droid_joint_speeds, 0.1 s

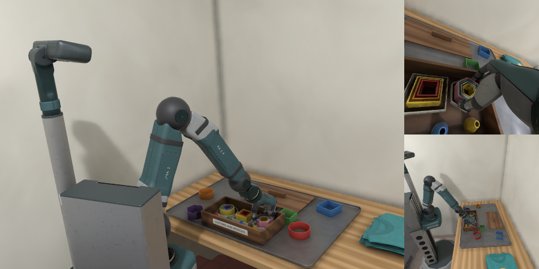R joints 33 13 134 -6 19, 461 -230 49, 15 14 -98, 67 -75 0, 37, tips 15 10 124, 15 80 125, 7 44 66. Torso joints 542. Camera -779 -575 780, 87 40 -29, 39 -92 -8

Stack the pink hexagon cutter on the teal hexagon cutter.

[-0.01, 0.05, -0.02, -0.04, 0.00, 0.77, 0.000, 0.000, 0.000, 0.000, 0.000, 0.000, 0.000, 0.000, 0.000, 0.000]
